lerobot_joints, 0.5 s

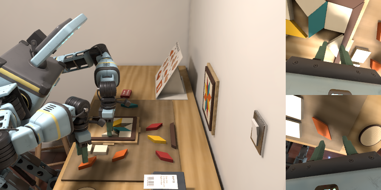R joints 138 80 -95 134 99 -95 26, 369 -343 899, 1 0 -100, 47 -88 0, 52. L joints 141 -5 -106 84 -70 76 81, 455 -99 872, 0 0 -100, -4 -100 0, 37. Torso joints 320. Base. Camera 594 -1408 1600, 1 92 -39, 100 -1 -1
{"right_j1.pos": 138.1, "right_j2.pos": 79.7, "right_j3.pos": -95.1, "right_j4.pos": 133.6, "right_j5.pos": 98.7, "right_j6.pos": -95.0, "right_j7.pos": 25.9, "right_grip.pos": 48, "left_j1.pos": 140.6, "left_j2.pos": -4.6, "left_j3.pos": -105.7, "left_j4.pos": 84.2, "left_j5.pos": -69.8, "left_j6.pos": 75.5, "left_j7.pos": 81.4, "left_grip.pos": 34, "t1.pos": 320.3, "forward.pos": 0.0, "left.pos": 0.0, "turn_left.pos": 0.0}

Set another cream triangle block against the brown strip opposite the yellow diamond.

{"right_j1.pos": 138.1, "right_j2.pos": 79.7, "right_j3.pos": -95.1, "right_j4.pos": 133.6, "right_j5.pos": 98.7, "right_j6.pos": -95.0, "right_j7.pos": 25.9, "right_grip.pos": 48, "left_j1.pos": 139.9, "left_j2.pos": -5.2, "left_j3.pos": -106.2, "left_j4.pos": 83.7, "left_j5.pos": -70.3, "left_j6.pos": 75.1, "left_j7.pos": 81.5, "left_grip.pos": 27, "t1.pos": 320.3, "forward.pos": 0.0, "left.pos": 0.1, "turn_left.pos": 0.0}
